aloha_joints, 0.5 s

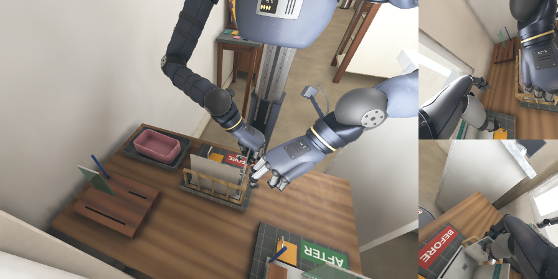R joints 32 17 -60 97 61 -68 -49, 382 63 993, 7 5 -100, -25 97 3, 0, tips 16 37 124, 21 52 126, 4 52 124, -13 50 122, -28 49 109. L joints 89 52 -115 111 64 -31 25, 498 150 1089, -1 0 -100, -68 73 0, 75, tips 15 -2 124, 24 -92 125, 7 -91 126, -10 -41 66, -21 -39 59. Torso joints 924. Base. Camera 784 135 1487, -60 -33 -73, -47 88 -1
[1.556, 0.913, -2.007, 1.942, 1.110, -0.548, 0.441, 0.78, 0.015, -0.002, 0.124, 0.024, -0.092, 0.125, 0.007, -0.091, 0.126, -0.010, -0.041, 0.066, -0.021, -0.039, 0.059, 0.550, 0.304, -1.049, 1.701, 1.065, -1.183, -0.853, 0.00, 0.016, 0.037, 0.124, 0.021, 0.052, 0.126, 0.004, 0.052, 0.124, -0.013, 0.050, 0.122, -0.028, 0.049, 0.109, 0.924, 0.000, 0.000, 0.000]

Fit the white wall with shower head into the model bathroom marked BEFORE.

[1.556, 0.913, -2.007, 1.943, 1.109, -0.549, 0.442, 0.78, 0.015, -0.002, 0.124, 0.024, -0.092, 0.125, 0.007, -0.092, 0.126, -0.010, -0.041, 0.066, -0.021, -0.040, 0.059, 0.577, 0.272, -1.039, 1.608, 1.125, -1.202, -0.891, 0.00, 0.015, 0.052, 0.119, 0.020, 0.043, 0.123, 0.004, 0.052, 0.124, -0.012, 0.047, 0.121, -0.027, 0.049, 0.109, 0.924, 0.000, 0.000, 0.000]
